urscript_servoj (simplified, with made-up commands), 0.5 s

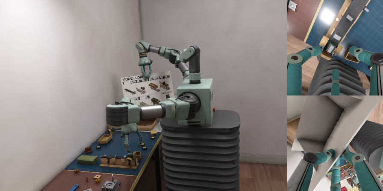R joints 142 49 -130 62 -115 153 -5, 444 -436 392, -17 20 -97, -63 73 26, 0, tips 0 -8 146, 5 5 146, -5 5 146. L joints 101 51 -103 135 -118 99 26, 359 211 112, 0 1 -100, 90 -44 0, 67, tips 0 43 147, 35 -21 147, -36 -19 147. Torso joints 320. Base. Camera -151 1428 704, 31 -92 -23, -95 -30 -8
right: servoj([2.4714, 0.8588, -2.2712, 1.0830, -2.0031, 2.6742, -0.0932])
right: rq_move(255)
right: set_thumb([0.000, -0.008, 0.146])
right: set_index([0.005, 0.005, 0.146])
right: set_middle([-0.005, 0.005, 0.146])
left: servoj([1.7696, 0.8863, -1.7904, 2.3498, -2.0632, 1.7326, 0.4578])
left: rq_move(135)
left: set_thumb([0.000, 0.043, 0.147])
left: set_index([0.035, -0.021, 0.147])
left: set_middle([-0.036, -0.019, 0.147])
set_torso([0.320])
set_base([0.000, 0.000, 0.0000])

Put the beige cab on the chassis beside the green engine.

right: servoj([2.4764, 0.8540, -2.2782, 1.0776, -2.0033, 2.6807, -0.1020])
right: rq_move(206)
right: set_thumb([0.000, 0.015, 0.130])
right: set_index([-0.022, -0.013, 0.121])
right: set_middle([0.021, -0.013, 0.121])
left: servoj([1.8246, 0.7588, -1.9112, 2.3582, -2.0274, 1.5847, -0.3202])
left: rq_move(127)
left: set_index([0.038, -0.022, 0.147])
left: set_middle([-0.038, -0.022, 0.147])
set_base([0.000, 0.000, 0.0002])
